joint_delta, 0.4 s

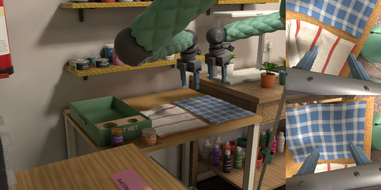R joints 29 58 -60 113 -130 86 -26, 573 -362 170, -3 -13 -99, -97 24 0, 70. L joints 50 13 -84 93 54 -81 -26, 616 -186 169, -3 -13 -99, -97 24 0, 70. Torso joints 930. Base. Camera -114 1001 551, 62 -73 -30, -76 -65 -1

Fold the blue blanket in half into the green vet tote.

R500501500502499501502500 L500501500503499500501500 B550502442
